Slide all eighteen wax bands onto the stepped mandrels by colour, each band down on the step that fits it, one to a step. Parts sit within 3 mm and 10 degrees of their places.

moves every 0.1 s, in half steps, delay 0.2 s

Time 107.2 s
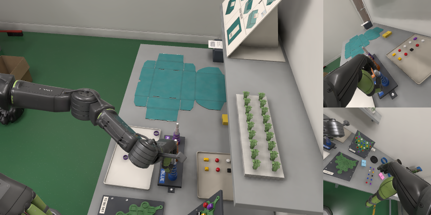C544 R429641320499600500595501470096t515488623i521606624m504606625r487607622l472604602e366614265 L508703398525597500472507404009t517473606i518443608m506456569r490459561l479460555e434662427

L480500506t500502500i500498500
L466506514t499505501i499496500e498506536
L454522536500498500500t498508500i498486499m500500501r500500501l500500501
L448536560502496502500t499503500m500500502r500500502l500500502
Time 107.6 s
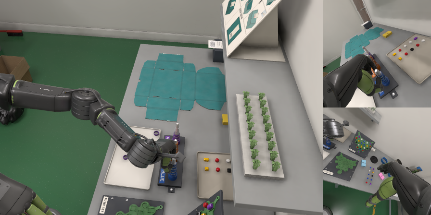C544 R429641320499600500595501470096t515488623i521606624m504606625r487607622l472604602e366614265 L506703398525597500472507404009t518474606i518443609m506456569r490459561l479460555e434662429

L458540578502494502500t500499499i499492499l500501502
L470538590502494502500t501497500m500500504r500500502l501501502
L476538594504492504500r500500502l500500502
L480536592504492504500m500500503r500500502e476506564
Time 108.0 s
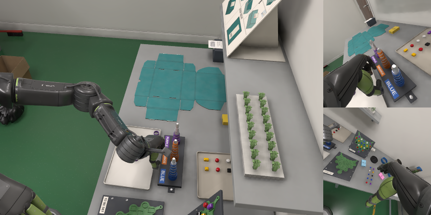C544 R429641320499600500595501470096t515488623i521606624m504606625r487607622l472604602e366614265 L496710410524597502474508404021t516479606i517430608m506456570r490459563l478461557e431667444

L484530578502494502500r500500502
L486524564502496500500l500500501
L490518540
L494512520
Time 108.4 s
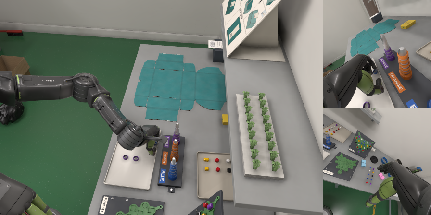C544 R429641321499600500595501470096t515488623i521606624m504606625r487607622l472604602e366614265 L492718429522597505479510403019t517477607i517430607m506457574r490459565l478461559e425670459

L496506506
L498502502
hold
hold
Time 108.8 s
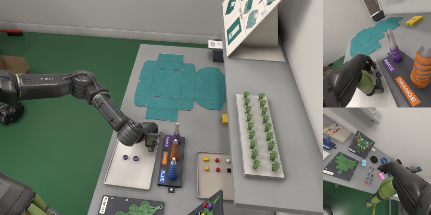C544 R429641321499600500595501470096t515488623i521606624m504606625r487607622l472604602e366614265 L491722435522597505480510403019t517477607i517430607m506457574r490459566l478461560e423671463

hold
hold
hold
L498496498
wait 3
L498504500t501495500i501505500
L498510500
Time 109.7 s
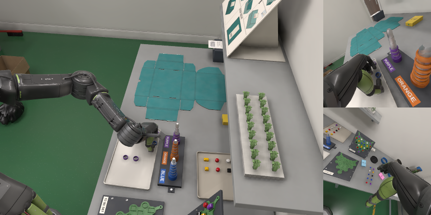C544 R429641321499600500595501470096t515488623i521606624m504606625r487607622l472604602e366614265 L491722435522597505480510403019t517477607i517430607m506457574r490459566l478461560e423671463

L498508500
L498502500t500498500i500505500
Li500505500
Lt500498500
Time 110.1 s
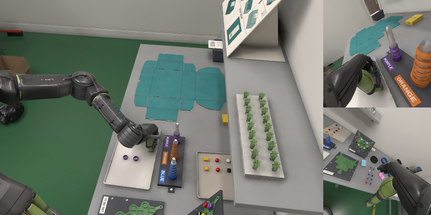C544 R429641321499600500595501470096t515488623i521606624m504606625r487607622l472604602e366614265 L491724435522597506480510403012t518472607i518434608m506457574r490459566l478461560e422671463

L498498498t500497500i501505500
Lt500496500i501505500
Lt500496500i500502500
Lt500499499i500501499l501500499
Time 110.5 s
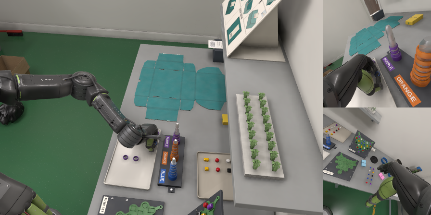C544 R429641321499600500595501470096t515488623i521606624m504606625r487607622l472604602e366614265 L491724435522597505480510403007t518470607i518440608m506457574r490459566l478461560e422672463

L498494500t500499498i500502498m500500497r500500498l501500498
L498486502r500500497l501500497
L498468500t500497499i500503499m500500497
L500450494m500500497r500500497l500499498
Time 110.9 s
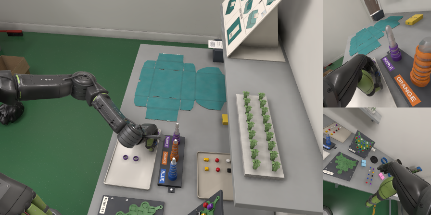C544 R429641321499600500595501470096t515488623i521606624m504606625r487607622l472604602e366614265 L491724435522597505480510403006t517469607i518440608m506457572r490459565l479461558e423672463

L510436474
L520430452500498502500
L526434436e534468438
L528440428
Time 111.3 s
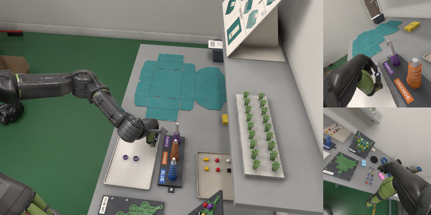C544 R429641321499600500595501470096t515488623i521606624m504606625r487607622l472604602e366614265 L493712432522597505480510403006t517469607i518440608m506456569r490459562l479460556e424668462

L528444424
L528448422
L530450422
L530456424
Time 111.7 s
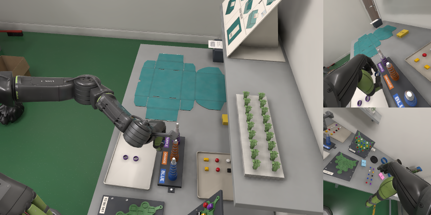C544 R429641320499600500595501470096t515488623i521606624m504606625r487607622l472604602e366614265 L499700416521598506480510402006t517469607i518440608m506457569r490459561l479460556e431662446

L526468436
L520480450
L512492466
L506502480
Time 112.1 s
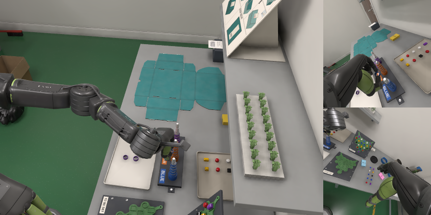C544 R429641320499600500595501470096t515488623i521606624m504606625r487607622l472604602e366614265 L506692401521598506481510402006t517469607i518440608m506457569r490459561l479460556e435656427

L502504492
hold
hold
L498498500
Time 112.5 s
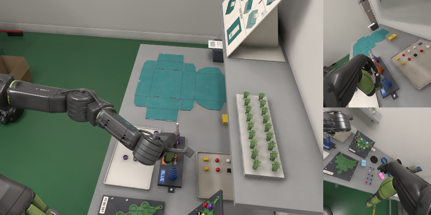C544 R429641320499600500595501470096t515488623i521606624m504606625r487607622l472604602e366614265 L508692396521598506480510402006t517469607i518440608m506457569r490459561l479460556e434654419

L498498500
hold
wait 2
L498498504
hold
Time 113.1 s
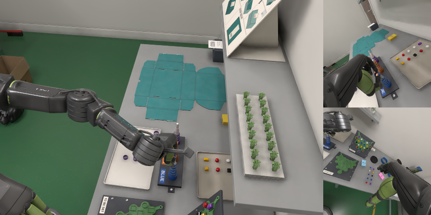C544 R429641320499600500595501470096t515488623i521606624m504606625r487607622l472604602e366614265 L508692396522597506480510402006t517469607i518440608m506457569r490459561l479460556e434654419

hold
hold
L498508502502500500500
L498516500504500498500
L498522500504500498500
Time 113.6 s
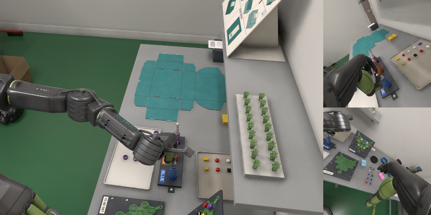C544 R429641320499600500595501470096t515488623i521606624m504606625r487607622l472604602e366614265 L508692397522597506480510402006t517469607i518440608m506457569r490459561l479460556e434654419

L498522500504500500500
L498518502
L498510502
hold
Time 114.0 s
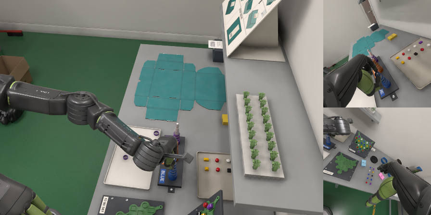C544 R429641320499600500595501470096t515488623i521606624m504606625r487607622l472604602e366614265 L508697397522597509481513403006t517469607i518440608m506457569r490459561l479460556e434657417

hold
hold
L496498502t500499499i500502499
L492500502t500500499i500501500
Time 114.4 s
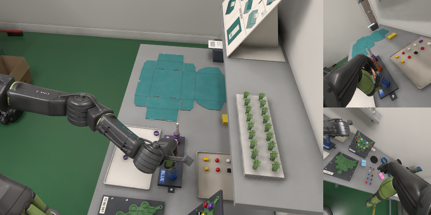C544 R429641320499600500595501470096t515488623i521606624m504606625r487607622l472604602e366614265 L508699397522597509480513403006t517469607i518440608m506457569r490459561l479460556e434658417

L480502506t500502500i500498500
L466506514t500505501i500495500e500512546
L456522538500504498500t499511500i499488499m500500501r500500501l500500501e496524584
L452536566498508498500t499508500m500500503r500500502l500500502e490534610
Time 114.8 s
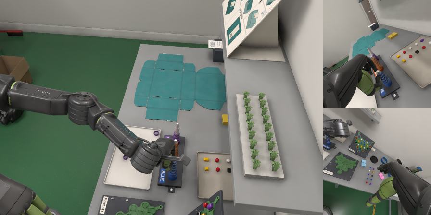C544 R429641320499600500595501470096t515488623i521606624m504606625r487607622l472604602e366614265 L505699397522597509480514403007t517470607i518439608m506457569r490459561l479460556e434659420

L460540588496512498500t499504499m500500504l500501503e479532622
L474538598496516498500m500500504r500500502e469524620
L482536602496518496500r500500502e461516616
L484532602496518496500l500500501e456508608
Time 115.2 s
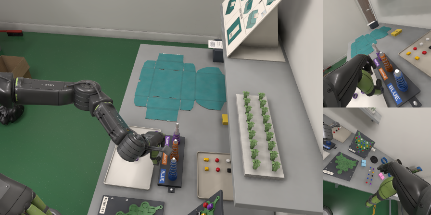C544 R429641320499600500595501470096t515488623i521606624m504606625r487607622l472604602e366614265 L497707412525597506473512404021t517478607i517428607m506457572r490459563l479461558e432665442

L486530602496518496500r500500502e448504602
L490530598496518496500e446498590
L490528586498514498500e452492572
L490524568500508498500
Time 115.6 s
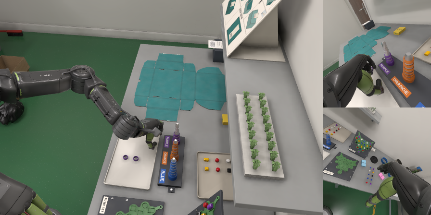C544 R429641321499600500595501470096t515488623i521606624m504606625r487607622l472604602e366614265 L494715435528596499461510409021t516478606i517428607m506457574r490460565l478461559e421667467

L494516542500504498500
L496512522
L498506508500500500500
L498502504
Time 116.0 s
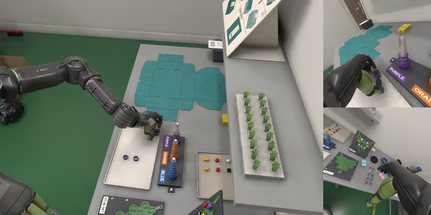C544 R429641321499600500595501470096t515488623i521606624m504606625r487607622l472604602e366614265 L493721448529596496455510411021t516478606i517428607m506457574r490460566l478461559e413666479

hold
L496498500
hold
hold
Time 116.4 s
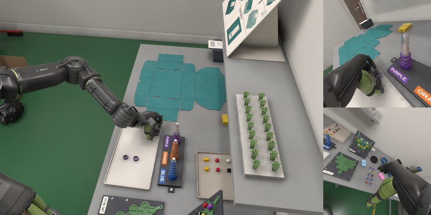C544 R429641321499600500595501470096t515488623i521606624m504606625r487607622l472604602e366614265 L493722449528596496456510411021t516478606i517428607m506457574r490460566l478461559e412666480

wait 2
L500496496
L500496494
L498496496
hold
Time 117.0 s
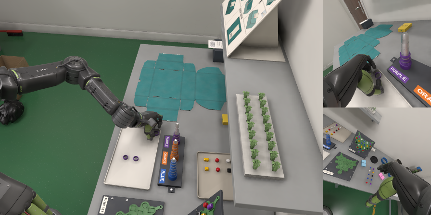C544 R429641321499600500595501470096t515488623i521606624m504606625r487607622l472604602e366614265 L493722448528596496456510411021t516478606i517428607m506457574r490460566l478461559e412666480

hold
L498504500t501495500i500505500
L498510500
L498508500
L498502498i500505500
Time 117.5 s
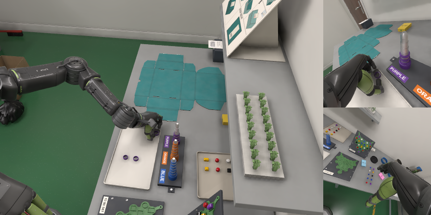C544 R429641321499600500595501470096t515488623i521606624m504606625r487607622l472604602e366614265 L493723448528596497456510411018t517476606i517430607m506457574r490460566l478461559e412666480

Lt500499500
Lt500499500i501505500
Lt500497500i500505500
Lt500496500i500505500
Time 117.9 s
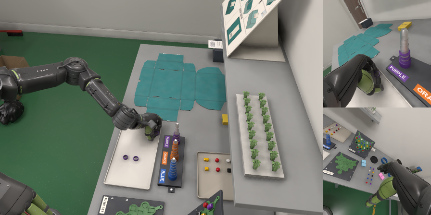C544 R429641321499600500595501470096t515488623i521606624m504606625r487607622l472604602e366614265 L493724448528596497456510411012t517473606i518435608m506457574r490460566l478461559e412667479

Lt500496500i500505500
Lt500500499i500501499
Lt500499498i500502498m500500498r500500498l501500498
Lt501498498i501504498m500500497r500500497
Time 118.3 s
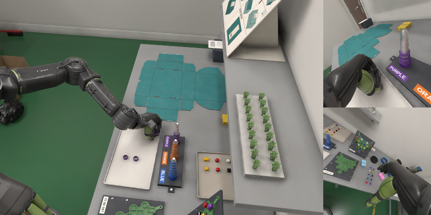C544 R429641321499600500595501470096t515488623i521606624m504606625r487607622l472604602e366614265 L493724448528596496456510411008t517471607i518438609m506457574r490460566l478461559e412667479

L496490500t501497499m500500497l501500497
L496480500m500500497r500500497
L498456500t499498499l500499498
L502432496m500500498r499499498
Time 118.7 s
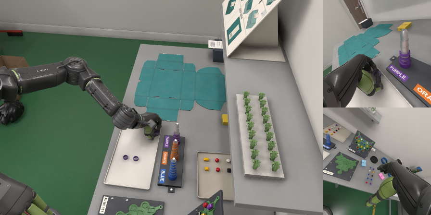C544 R429641321499600500595501470096t515488623i521606624m504606625r487607622l472604602e366614265 L492723448528596496456510411008t518470607i518438608m506457571r491460563l479461557e412667480

L516414486
L532404478e530470474
L546404468
L554414464
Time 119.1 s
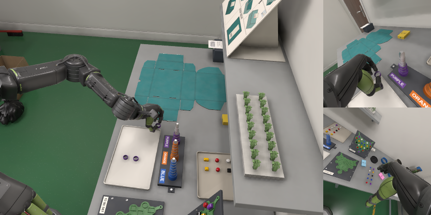C544 R429641321499600500595501470096t515488623i521606624m504606625r487607622l472604602e366614265 L495708446529596496456510411008t518470607i518438609m506457569r490459561l479460555e413663480

L556442462
L552466464
L536486474
L520498484
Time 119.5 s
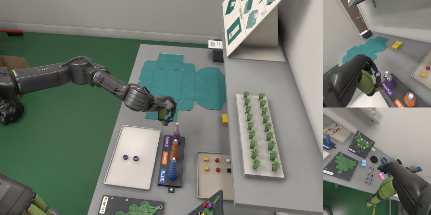C544 R429641320499600500595501470096t515488623i521606624m504606625r487607622l472604602e366614265 L508692439528596496455510411008t518470607i518438609m506457568r490459561l479460555e422658469

L510502492
hold
hold
L498498500
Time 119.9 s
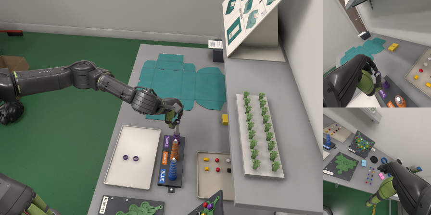C544 R429641321499600500595501470096t515488623i521606624m504606625r487607622l472604602e366614265 L512692436528596497455510411008t518470607i518438609m506457568r490459561l479460555e426658462

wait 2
L498504498502500498500
L498512500504500498500
L496524500506500498500
L496534498506500498500
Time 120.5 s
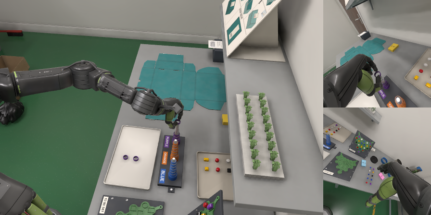C544 R429641321499600500595501470096t515488623i521606624m504606625r487607622l472604602e366614265 L513693436529596497456511411008t518470607i518438609m506457568r490459561l479460555e426658462

L498538498e500512496
L498536498e500512496
L498528500e498512498
L498518498e500504498
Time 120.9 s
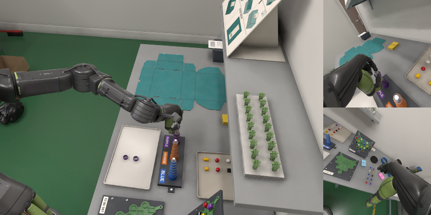C544 R429641321499600500595501470096t515488623i521606624m504606625r487607622l472604602e366614265 L512700436530595501456515412008t518470607i518438609m506457568r490459561l479460555e426661461

L496510498e500504498
L498506498
hold
hold
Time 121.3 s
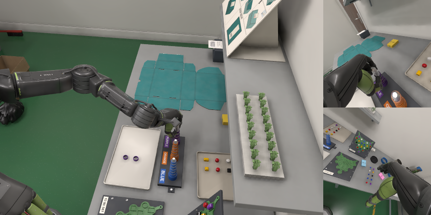C544 R429641321499600500595501470096t515488623i521606624m504606625r487607622l472604602e366614265 L512705436530595501456515411008t517470607i518438609m506457568r490459561l479460555e426662461

hold
L496498498t500499500i500503499
L494500500t501500500i500501500
L482504504t500502500i500498500
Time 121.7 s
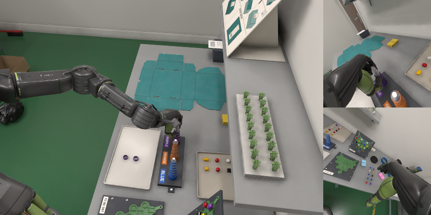C544 R429641321499600500595501470096t515488623i521606624m504606625r487607622l472604602e366614265 L512706436530595500456514411008t517470607i518438609m506457568r490459561l479460555e426663461

L466508508t499505500i500496500
L442520494500496500500t499508500i499490499m500500502r500500501l500500501
L422528476498492502500t499506500i499492499m500500503r500500502l500501502
L414528456494490504500i499495499m500500504l500501503
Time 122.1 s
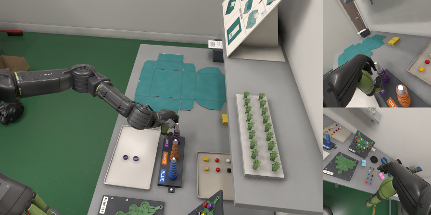C544 R429641321499600500595501470096t515488623i521606624m504606625r487607622l472604602e366614265 L507708437530595501456514411012t517473607i518435609m506457568r490459561l479460555e424664464

L414524444494486506500m500500504r500500502e500516492
L414522438494484506500r500500502e506516482
L416520440494484506500i500501500r500500502l501500501
L428522450494488506500l501500501
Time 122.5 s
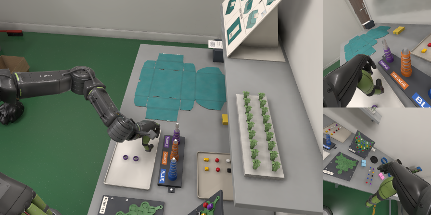C544 R429641321499600500595501470096t515488623i521606624m504606625r487607622l472604602e366614265 L489714427528596499464510407020t517478607i517428608m506457573r490459564l478461558e422668466

L446524462496490506500r500501501
L464522478r500501501l500500501
L482518490
L492510496498500500500
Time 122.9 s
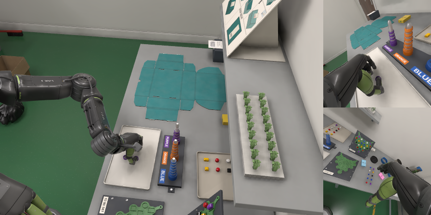C544 R429641320499600500595501470096t515488623i521606624m504606625r487607622l472604602e366614265 L475720417524597498471505404020t517478607i517429608m506457574r490460565l479461559e422673462

L498504498
hold
hold
hold
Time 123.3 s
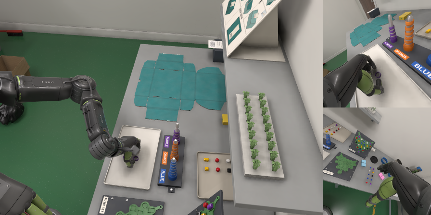C544 R429641321499600500595501470096t515488623i521606624m504606625r487607622l472604602e366614265 L474722416524597497472504404020t517478607i517429608m506457574r490460566l479461560e422675462

L498504500t501495500i501505500
L498510500
L498508500i501505500
L498504500t500498500i500505500
Lt500498500i500505500
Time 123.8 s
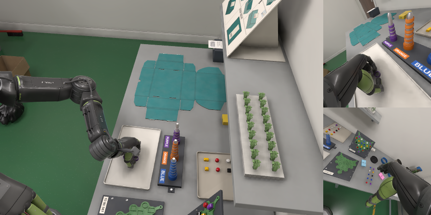C544 R429641320499600500595501470096t515488623i521606624m504606625r487607622l472604602e366614265 L474724416524597497472504404014t517474607i518433608m506457574r490460566l479461560e422676461

Lt500498500i500505500
Lt500497500i501505500
Lt500496500i501505500
Lt500499499i500502499l500500499
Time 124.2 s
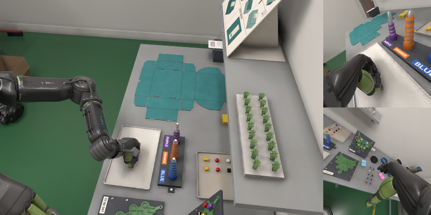C544 R429641320499600500595501470096t515488623i521606624m504606625r487607622l472604602e366614265 L474724416524597497472504404009t517472607i518439608m506457574r490460566l479461560e422676461

L498496500m500500497r500499498l500500498
L500490500r500500497l501500497
L502480502t501497499i501503499m500500497r500500497
L510458506m500500497r500500497l501499498
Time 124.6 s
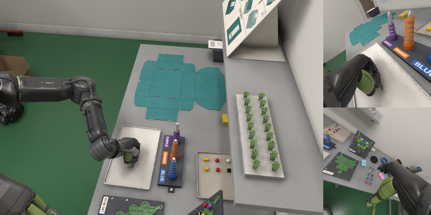C544 R429641320499600500595501470096t515488623i521606624m504606625r487607622l472604602e366614265 L474724416524597497472504404008t517471607i518440608m507457572r490460565l478461558e422676461

L522438512e510466504
L542426524502500500500
L560424532
L570428536502500500500
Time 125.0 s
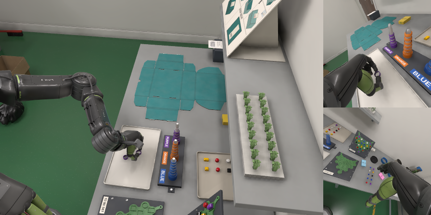C544 R429641321499600500595501470096t515488623i521606624m504606625r487607622l472604602e366614265 L478714418524597498472505404007t518470607i518439609m507457569r490460562l479460556e423672462

L576432540502500498500
L582438542
L582446542502500498500
L572460538
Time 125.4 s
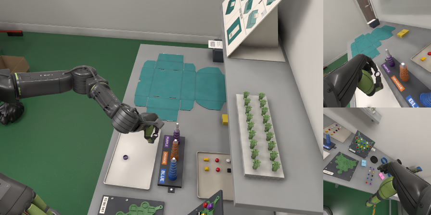C544 R429641320499600500595501470096t515488623i521606624m504606625r487607622l472604602e366614265 L494699427524597499472506404007t518470607i519439609m507457569r490460562l479460556e426663462

L560474530
L540488520
L522500512e508488488
L510504504e504492494
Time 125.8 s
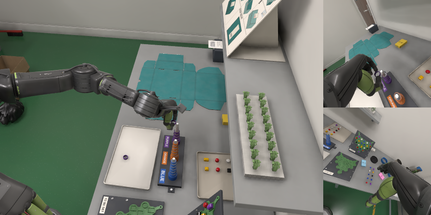C544 R429641321499600500595501470096t515488623i521606624m504606625r487607622l472604602e366614265 L510692435524597499472506404007t518470607i519439609m507457569r490460562l479460556e429657457

L504500502e502502494
Le500506496
hold
hold
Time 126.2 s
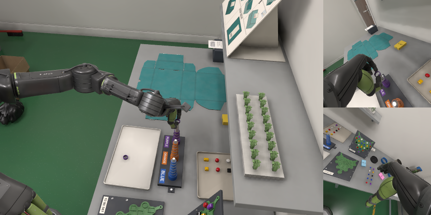C544 R429641321499600500595501470096t515488623i521606624m504606625r487607622l472604602e366614265 L512692436524597500472507404007t518470607i519439609m507457569r490460562l479460556e429656455

hold
L496506498
L498516498
L498526498
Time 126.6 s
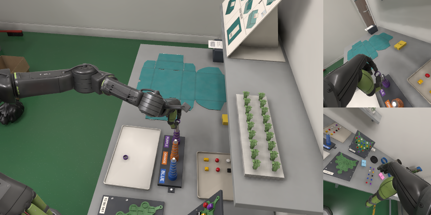C544 R429641321499600500595501470096t515488623i521606624m504606625r487607622l472604602e366614265 L512693436525597500472507404007t518470607i519439609m507457569r490460562l479460556e429657455

L498534500
L498530500
L498522498
L496514498
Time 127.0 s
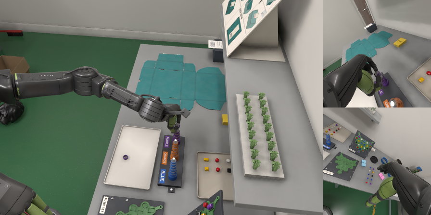C544 R429641321499600500595501470096t515488623i521606624m504606625r487607622l472604602e366614265 L512700436524597500472507404007t518470607i518439609m507457569r490460562l479460556e429659455

L496508498
Lt499499499i500505497m500500499r500499499l500500499
L498500498
L498498498
